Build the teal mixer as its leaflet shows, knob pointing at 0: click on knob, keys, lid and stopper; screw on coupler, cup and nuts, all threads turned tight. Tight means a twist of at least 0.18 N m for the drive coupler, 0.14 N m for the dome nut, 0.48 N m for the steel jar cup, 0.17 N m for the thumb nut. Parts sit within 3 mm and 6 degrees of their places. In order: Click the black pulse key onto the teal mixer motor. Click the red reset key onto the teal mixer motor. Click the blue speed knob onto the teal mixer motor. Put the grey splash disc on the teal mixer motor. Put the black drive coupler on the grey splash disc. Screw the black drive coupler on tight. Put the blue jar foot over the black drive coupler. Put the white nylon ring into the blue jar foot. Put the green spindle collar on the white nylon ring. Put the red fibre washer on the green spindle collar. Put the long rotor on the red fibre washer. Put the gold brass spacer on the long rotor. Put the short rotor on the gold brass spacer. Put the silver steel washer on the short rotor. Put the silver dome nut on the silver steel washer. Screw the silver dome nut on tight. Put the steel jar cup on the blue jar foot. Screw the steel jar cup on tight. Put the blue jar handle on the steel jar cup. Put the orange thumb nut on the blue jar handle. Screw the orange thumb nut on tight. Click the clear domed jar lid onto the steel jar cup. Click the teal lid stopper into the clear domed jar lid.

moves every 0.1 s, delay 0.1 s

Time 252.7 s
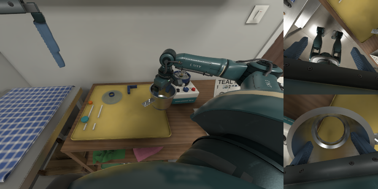C542 R527601357500600499434499425096e595547324 L446524291500600500582500558110e405483228 E465542

R509496511501485500500
R503498503500495500500
hold
hold
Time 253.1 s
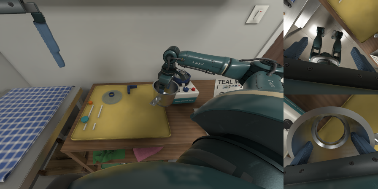C542 R531600361500600499449499414096e596546323 L446524291500600500582500558110e405483228 E465542

hold
R500498500e501495500 L500498500
R499492500e500490500 L500493500e500492500
R500484500e500485500 L500486499e500485500
R500479499e500481500 L500479499e500481500
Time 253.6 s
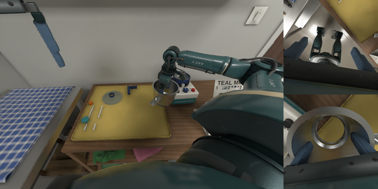C542 R531599361500600499449499414096e596546323 L446524291500600500582500558110e406483228 E465542

R500473500e500479500 L500474500e501479500
R500474500e500479500 L500475500e501479500
R500478500e500479500 L500479500e500480500
R500481500e500480500 L500482500e500480500
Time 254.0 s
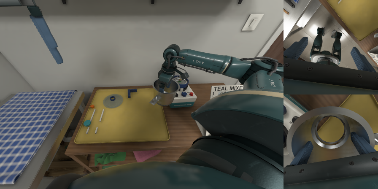C542 R531598361500600499449499414096e596546323 L446523291500600500582500558110e406483228 E465542

R500480500e500480500 L500481500e500480500
R500479500e500480500 L500480499e500480500
R500480500e500480500 L500481499e500480500
R500480500e500480500 L500481500e500480500
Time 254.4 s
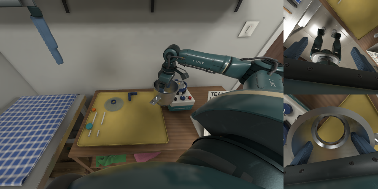C542 R531598361500600499449499414096e596546323 L446523291500600500582500558110e406483228 E465542

R499482500e500480500 L500483500e499481500
R499487499e500483500 L500489500e498484500
R500495499
hold
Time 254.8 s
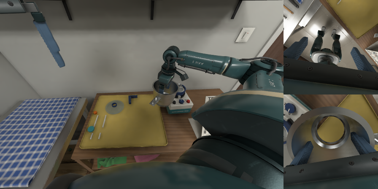C542 R531600361500600499449500414096e596546323 L446525291500600500582500558110e406483228 E465542

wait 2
R500498500
hold
L500499500
hold
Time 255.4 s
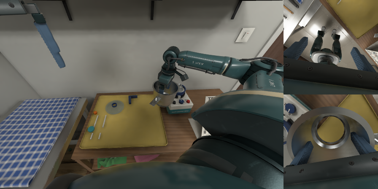C542 R531600361500600499449499414096e596545323 L446525291500600500582500558110e405483228 E465542

hold
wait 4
R506495507500489500500
R512491514500478500500
R516490518500472500500
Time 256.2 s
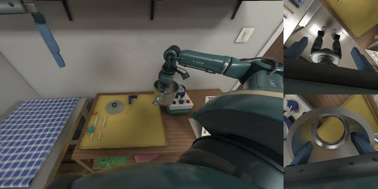C542 R533599363500600499459499409096e596545323 L446525291500600500582500558110e406483228 E465542

R517491520500470500500
R517492521501469500500
R517493521501469500500
R518493521500469500500
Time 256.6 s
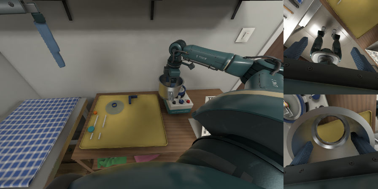C542 R540595372500600500504500400096e596545322 L446525291500600500582500558110e405483228 E465542

R518493521500469500500
R517493521501469500500
R517493520501469499500
R517493520500469499500
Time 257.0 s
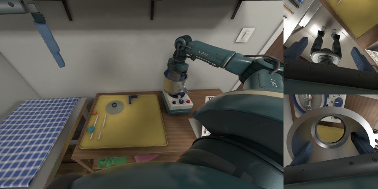C542 R548593382500600500550500413096e596544323 L446525291500600500582500558110e405483228 E465542

R517493521500469500500
R518493521501469500500
R518494521501469500500
R518495521500469499500
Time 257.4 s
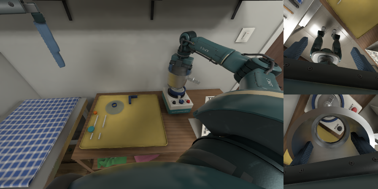C542 R556590391500600500584500446096e593545325 L446525291500600500582500558110e405483228 E465542

R517497521501469499500
R517500520501469500500
R516504519500470500500
R511509513500477499500
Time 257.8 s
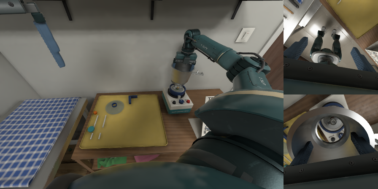C542 R564590401500600500600500495096e587546330 L446524291500600500582500558110e405483228 E465542

R505512506501485499500
R502508502501493500500
R501502500500498500500
hold
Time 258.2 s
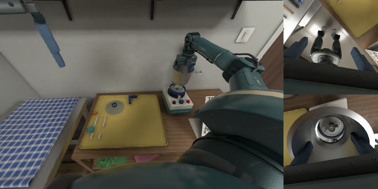C542 R566594403500600501600500509096e586547330 L446524291500600500582500558110e405483228 E465542

hold
hold
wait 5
R502504500
R503510501
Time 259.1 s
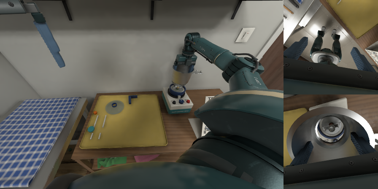C542 R566594403500600501600500510096e586547330 L446525291500600500582500558110e405483228 E465542

R502515501
R500518500
R500518500
R500517500
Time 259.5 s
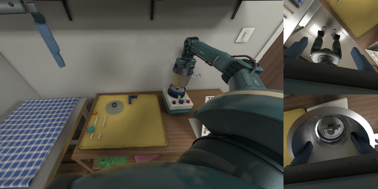C542 R567601403500600501600500510096e586548330 L446525291500600500582500558110e405483228 E465542

R500514500
R500510500
R500506500
R500504500
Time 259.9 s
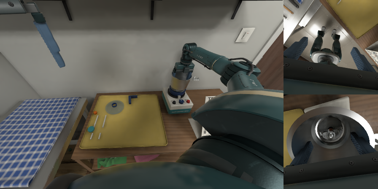C542 R567607403500600501600500509096e586550330 L446525291500600500582500558110e405483228 E465542

hold
R500500500
hold
R500500500501501500500
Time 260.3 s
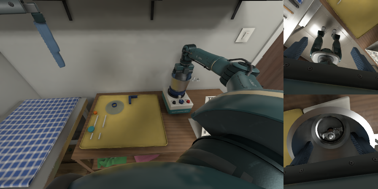C542 R567609404500600500600500510096e586551330 L446525291500600500582500558110e406483228 E465542

hold
hold
R500500500
hold
R500500500500512500500
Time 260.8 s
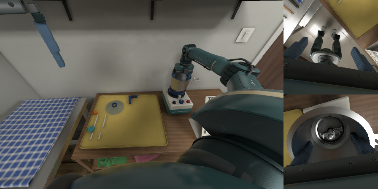C542 R567609403501600501600499509096e586550330 L446525291500600500582500558110e405483228 E465542

R499500500500533501500e500497501
R499499500500547501500
R499499500500551501500
R499499500500552501500
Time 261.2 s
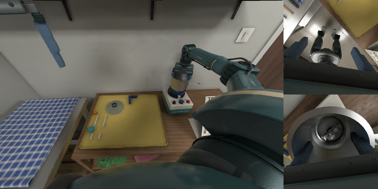C542 R567609403501600500591499458096e585550330 L446525291500600500582500558110e405483228 E465542

R499499500500552501500
R499499500500552501500
R499499500500552501500
R500499500500552501500
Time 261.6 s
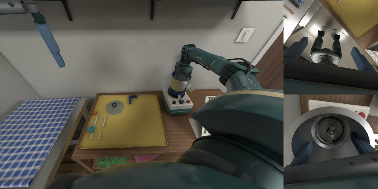C542 R566609404501600500524500403096e585550331 L446525291500600500582500558110e405483228 E465542

R500499500500551501500
R500500500500551501500
R500500500499552501500
R500500500499552501500
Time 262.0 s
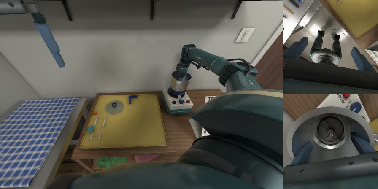C542 R567609404500600500456500410096e585551331 L446525291500600500582500558110e405483228 E465542

R500499500500552500500
R500499500500552500500
R501499500500552501500
R500499500500540501490
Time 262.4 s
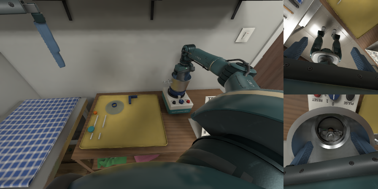C542 R567609404500600499405500468096e584551331 L446525291500600500582500558110e405483228 E465542

R500499500500518501500
R500499500500504501500
hold
R500500500500488500500
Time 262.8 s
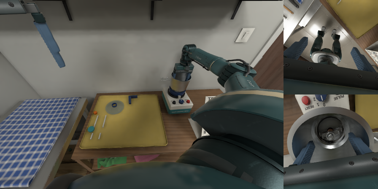C542 R567609404499600499400499494086e584552331 L446525291500600500582500558110e405483228 E465542

R500500500500467499500
R500500500501452499500
R499500499501448500500
R500501499500448500500
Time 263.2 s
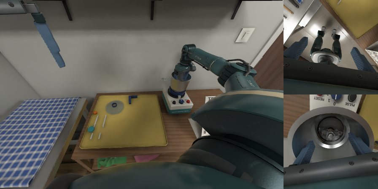C542 R567609404500600500423500437086e585551331 L446525291500600500582500558110e405483228 E465542

R500501500500448500500
R499500500500448500500
R499500500500448500500
R500500500500448500500
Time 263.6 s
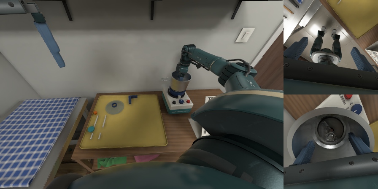C542 R566609404500600500481500402086e585551331 L446525291500600500582500558110e405483228 E465542

R500500500500448500500
R500499499501448500500
R500499499501448500500
R500500499500448500500
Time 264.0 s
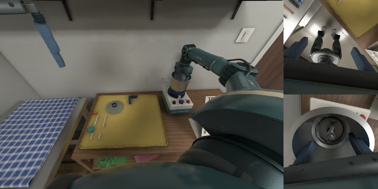C542 R566609404500600500557500418086e585551331 L446525291500600500582500558110e406483228 E465542

R500500500500448500500
R500500500500448500500
R500500500500448500500
R500500500500460500524e500497500
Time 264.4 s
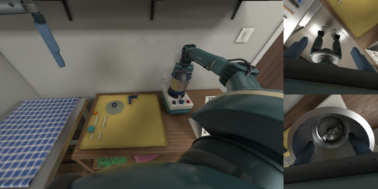C542 R567609403500600500599500484086e585551330 L446525291500600500582500558110e405483228 E465542

hold
hold
R500500500500503500500
R500500500500504500500
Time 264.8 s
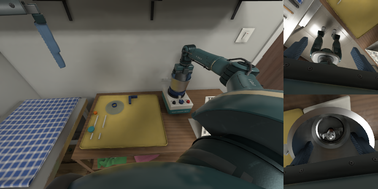C542 R566609403500600500600500508095e585550330 L446525291500600500582500558110e405483228 E465542

R500500500500504500500
R500500500500516500500
R500500500500538500500
R500500500500552500500
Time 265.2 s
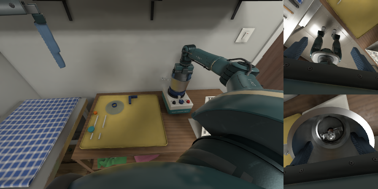C542 R566609404500600500599500488096e585550330 L446525291500600500582500558110e405483228 E465542

R500500500500556500500
R500500500499557500500
R499500501499558500500
R499500500499557500500
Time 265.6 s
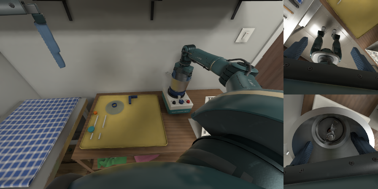C542 R566609404501600500556500417096e585551331 L446525291500600500582500558110e405483228 E465542

R500501500500557501500
R500501500500557501500
R500500500499557501500
R500500500499557501500
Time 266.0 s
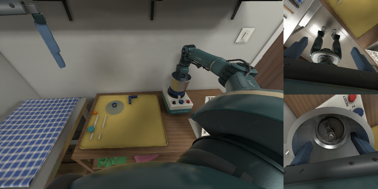C542 R567609404501600500472500404096e585551331 L446525291500600500582500558110e405483228 E465542

R500500500499557501500
R500500500500544501500
R500500500500521501500
hold
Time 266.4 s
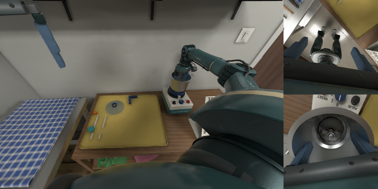C542 R567610404501600500416501446096e584552331 L446525291500600500582500558110e405483228 E465542

hold
hold
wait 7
R500502500500507501500
R500503500500514501500
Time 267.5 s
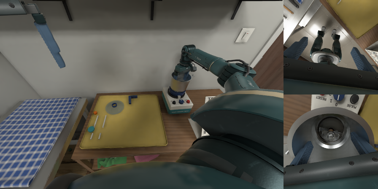C542 R567610404501600500413501451096e584552331 L446525291500600500582500558110e405483229 E465542

R500503500500517501500
R500503500500517501500
R500503500500516501500
R500503500500514502500
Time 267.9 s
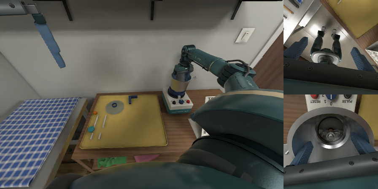C542 R567610404501600500405501470096e584552331 L446525291500600500582500558110e405483229 E465542

R500503500500511502500
R500503500500509501500
hold
hold
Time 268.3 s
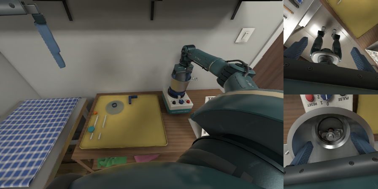C542 R567610404501600500402501482096e584552331 L446525291500600500582500558110e405483229 E465542

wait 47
R500501500500501501490
R499497500
R500487500499500500500
R500475499
R500465499
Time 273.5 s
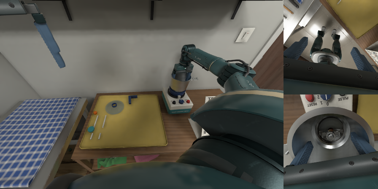C542 R567607404501600498402501482093e584551331 L446525291500600500582500558110e405483228 E465542

R499459499501499501490
R497467497502490506460
R495476493503481511460
R492481486505476514460
